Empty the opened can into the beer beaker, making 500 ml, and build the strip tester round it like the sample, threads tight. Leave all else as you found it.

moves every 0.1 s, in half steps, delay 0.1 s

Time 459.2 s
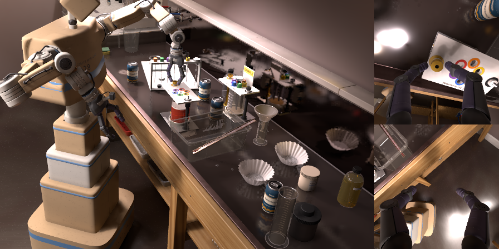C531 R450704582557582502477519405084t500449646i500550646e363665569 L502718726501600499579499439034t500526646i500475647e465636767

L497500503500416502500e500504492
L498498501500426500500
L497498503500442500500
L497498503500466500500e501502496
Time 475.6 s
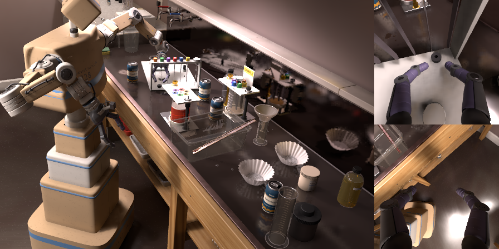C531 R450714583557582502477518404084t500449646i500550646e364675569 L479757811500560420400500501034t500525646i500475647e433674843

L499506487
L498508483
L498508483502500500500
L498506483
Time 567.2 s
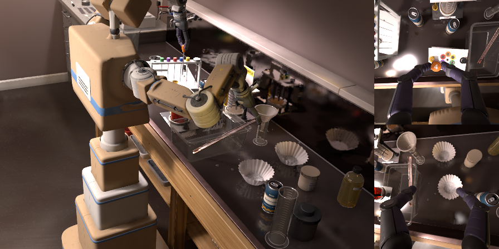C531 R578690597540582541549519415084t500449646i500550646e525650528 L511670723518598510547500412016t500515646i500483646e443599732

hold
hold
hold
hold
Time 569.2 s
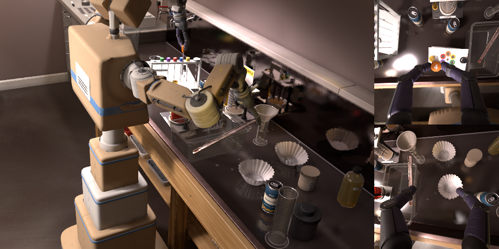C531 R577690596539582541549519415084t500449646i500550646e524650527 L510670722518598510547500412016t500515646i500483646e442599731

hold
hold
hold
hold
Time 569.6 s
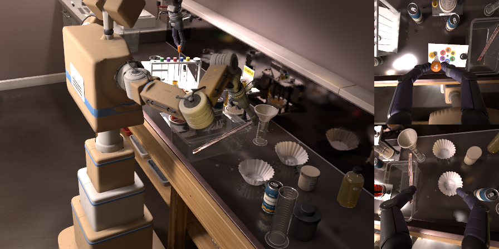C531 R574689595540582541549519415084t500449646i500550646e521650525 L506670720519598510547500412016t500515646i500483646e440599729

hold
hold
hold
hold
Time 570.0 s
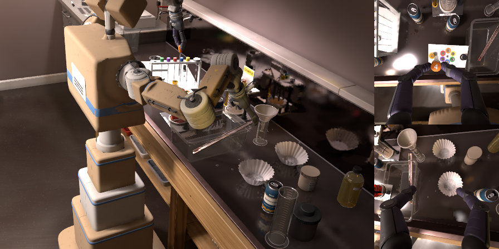C531 R574689595540582541549518415084t500449646i500550646e520650525 L506669720519598510547500412016t500515646i500483646e439598730

hold
hold
hold
B500493499
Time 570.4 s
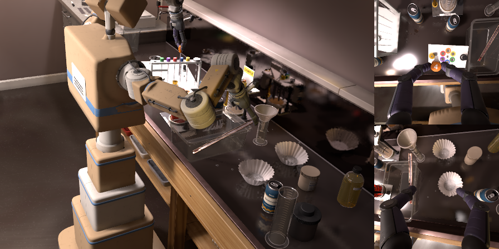C531 R574690595539582541549519415084t500449646i500550646e521650525 L507670720518598510547500412016t500515646i500483646e439599730

B500481498
B499469498
B499466498
B499473498
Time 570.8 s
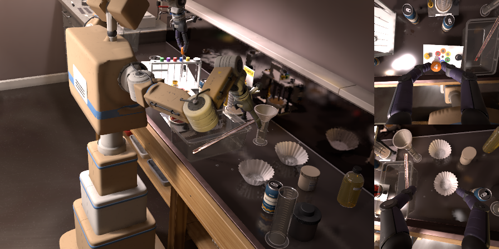C531 R578689586540582540549518415084t500449646i500550646e523650518 L511670712519598509547500412016t500515646i500483646e443599723

B500487499
hold
hold
hold
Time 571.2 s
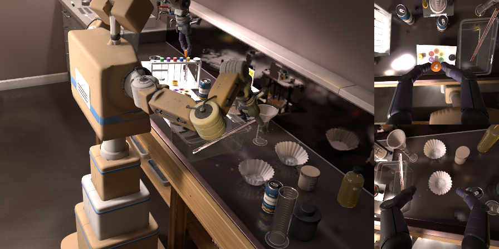C531 R580689581540582540549518415084t500449646i500550646e527650512 L514670708519598509547500412016t500515646i500483646e446599718

hold
hold
hold
hold
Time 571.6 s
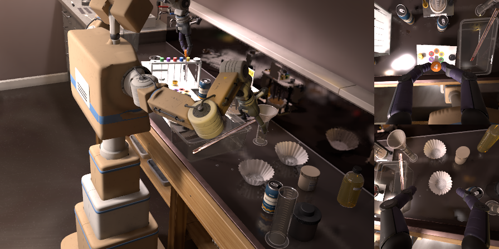C531 R580690580540582541549519415084t500449646i500550646e526650512 L514670707518598510547500411016t500515646i500483646e447598717

hold
R497496502 L509502511500498500500
L522510515500494500500
L517534511500488500500
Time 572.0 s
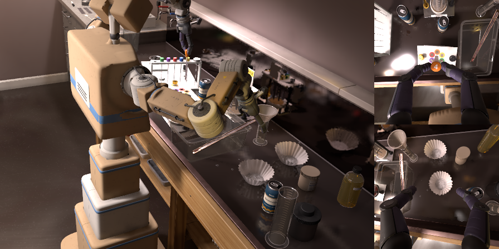C531 R580689581540582541549518415084t500449646i500550646e526650512 L516671709518598510548500412016t500515646i500483646e449600716

L504554502500484500500
L497550499499488498500
L496530501
L496516501
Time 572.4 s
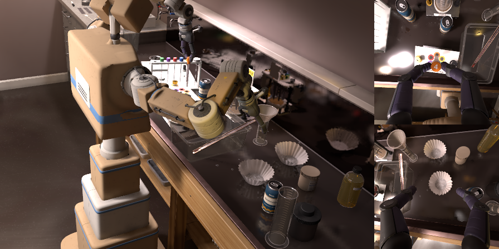C531 R580690581540582541549518415084t500449646i500550646e526650512 L517680709517598511555500416016t500515646i500483646e452603719

L496508501
hold
L496500501
hold
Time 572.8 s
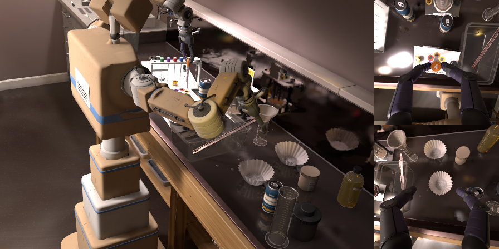C531 R580690581540582541549519415084t500449646i500550646e526650512 L517682709518598511555499416016t500515646i500483646e453604720

hold
L497500502
L497504502
L497510499
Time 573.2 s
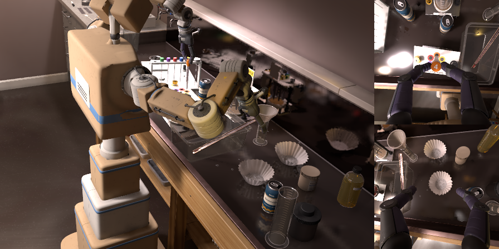C531 R580690581540582541549518415084t500449646i500550646e526650512 L517682709518598511555499416016t500515646i500483646e453605720

L497514499
L496524501
L496536501
L496560501
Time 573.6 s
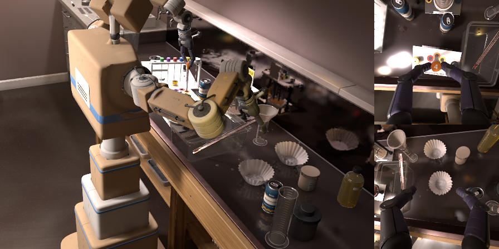C531 R580690581540582541549519415084t500449646i500550646e526650512 L517687709518598511555499416016t500515646i500483646e454606721

L498582501
L498590501
L497586499
L496566501
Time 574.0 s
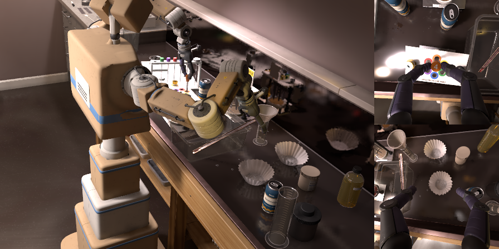C531 R580690581540582541549518415084t500449646i500550646e526650512 L517705709517598511555500416016t500515646i500483646e459614725

L496542501
L496520501
L496510501
hold
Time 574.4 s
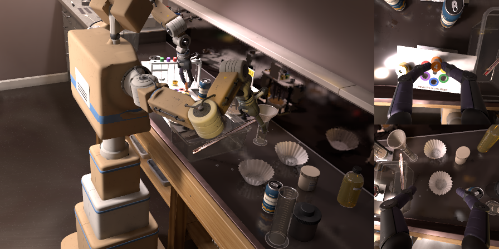C531 R580690581540582541549518415084t500449646i500550646e526650512 L517713709518598511555499416016t500515646i500483646e462620727

hold
hold
L498500501
hold
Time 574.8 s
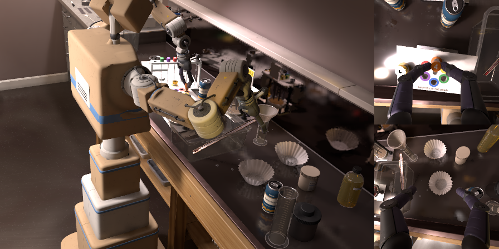C531 R580690581540582541549519415084t500449646i500550646e526650512 L517714709518598511555499416016t500515646i500483646e462621727

L496504501
L496508501
L496510501
L497512502
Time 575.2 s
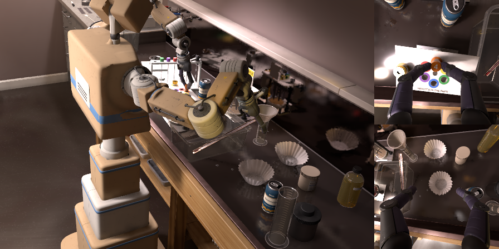C531 R580690581540582541549518415084t500449646i500550646e526650512 L517716709518598511555499416016t500515646i500483646e463622727

L497512502
L497510499
L496506501
L497504502
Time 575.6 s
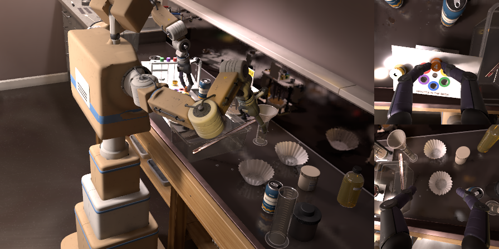C531 R580690581540582541549519415084t500449646i500550646e526650512 L517718709517598511555499416016t500515646i500483646e464623727

R496496501
hold
hold
L496500501
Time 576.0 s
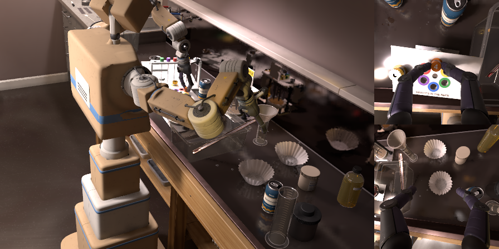C531 R580690581540582541549519415084t500449646i500550646e526650512 L517719709518598511555499416016t500515646i500483646e464624728

L496502501
hold
hold
Lt500487495i500519492
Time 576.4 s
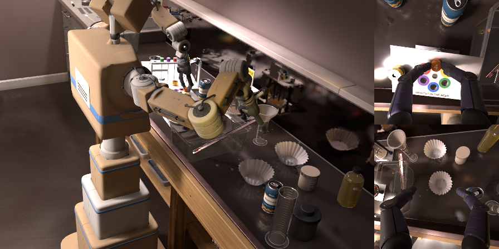C531 R580690581540582541549519415084t500449646i500550646e526650512 L517719709518598511555499416016t500515646i500483646e464624728

Lt500496499i500507498
Lt500501500i500499500
Lt500503500i500497500
Lt500505500i500495500
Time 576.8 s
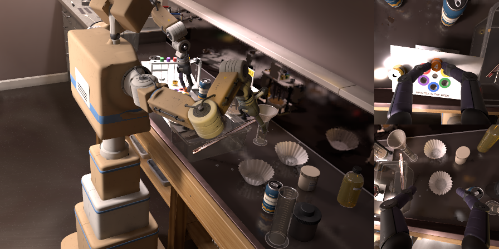C531 R580690581540582541549518415084t500449646i500550646e526650512 L517719709518598511555499416019t500517646i500482646e464624728

Lt500507500i500494500
Li500496501
Lt500503500
L497496499
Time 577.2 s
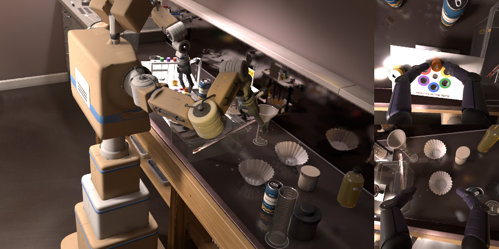C531 R580690581540582541549518415084t500449646i500550646e526650512 L517719709518598511555499416031t500524646i500476647e464624728

L497484499
L498470501e495480489
L497464502
L496468501
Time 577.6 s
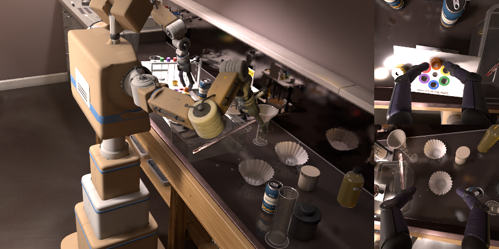C531 R580690581540582541549518415084t500449646i500550646e526650512 L517715709518598511555499416032t500524646i500476647e463622727

L496480501
L498490501
L498496501
hold
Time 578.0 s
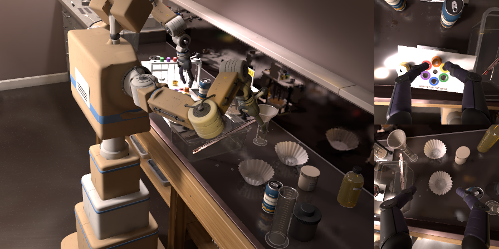C531 R580690581540582541549518415084t500449646i500550646e526650512 L517712709518598511555499416032t500524646i500476647e462619726

L496496501t500501500i500499500
L490482507496502501500
L487472520491506501500
L487480561488502503500
